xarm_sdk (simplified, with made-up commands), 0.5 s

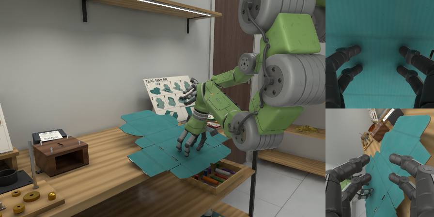R 637 -201 184, 12 96 -23, 67 -25 -70, 30, tips 18 -23 146, 18 23 147, -18 23 146, -18 -23 147. L 442 13 18, 32 -1 -95, -1 100 -1, 59, tips 19 38 146, 18 -38 146, -18 -38 147, -18 38 146. Base. Camera -120 741 377, 69 -70 -20, -72 -70 -1
right.set_servo_cartesian([636.8, -200.7, 184.1, -108.3, -42.4, 5.3])
right.set_gripper_position(199)
right.move_thumb(18.4, -22.7, 146.3)
right.move_index(18.4, 22.8, 147.0)
right.move_middle(-18.4, 23.2, 146.4)
right.move_ring(-18.4, -23.0, 146.8)
left.set_servo_cartesian([441.8, 12.6, 17.6, -179.3, 18.7, -179.5])
left.set_gripper_position(399)
left.move_thumb(18.9, 37.6, 146.0)
left.move_index(18.4, -37.6, 145.9)
left.move_middle(-18.4, -38.0, 146.7)
left.move_ring(-18.4, 38.5, 146.2)
base.move(0.0, 0.0, 0.0)

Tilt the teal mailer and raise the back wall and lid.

right.set_servo_cartesian([637.2, -200.7, 183.8, -108.3, -42.4, 5.3])
right.set_gripper_position(200)
right.move_thumb(18.4, -23.5, 146.6)
right.move_index(18.4, 23.0, 147.1)
right.move_middle(-18.4, 23.9, 147.1)
right.move_ring(-18.4, -23.2, 146.8)
left.set_servo_cartesian([439.7, 13.0, 10.7, -179.9, 31.8, -179.6])
left.set_gripper_position(416)
left.move_thumb(18.0, 37.7, 146.9)
left.move_index(18.4, -39.5, 147.5)
left.move_middle(-18.4, -38.3, 146.7)
left.move_ring(-18.4, 37.3, 146.7)
base.move(0.0, -0.1, 0.0)
